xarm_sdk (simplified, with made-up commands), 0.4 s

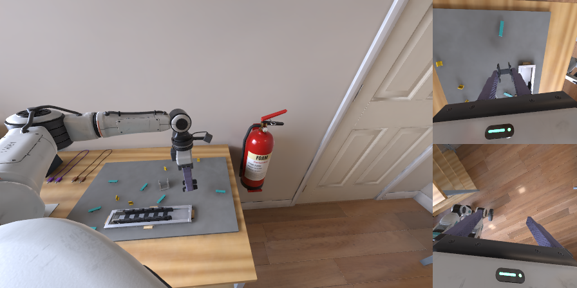R 341 -377 294, 0 0 -100, 0 -100 0, 128. L 416 334 80, -9 -9 -99, -73 -67 13, 39. Base. Head 31 37. Camera 144 45 560, 68 42 -60, 52 -85 0
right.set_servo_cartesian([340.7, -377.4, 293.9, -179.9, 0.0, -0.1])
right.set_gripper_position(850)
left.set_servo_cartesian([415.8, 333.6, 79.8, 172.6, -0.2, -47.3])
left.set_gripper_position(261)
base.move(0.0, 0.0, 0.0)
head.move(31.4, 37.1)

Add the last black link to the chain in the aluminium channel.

right.set_servo_cartesian([340.7, -377.5, 293.9, -180.0, 0.0, -0.1])
left.set_servo_cartesian([329.2, 329.3, 73.9, 168.5, 0.0, -53.6])
left.set_gripper_position(195)
base.move(-0.1, 0.0, 0.0)
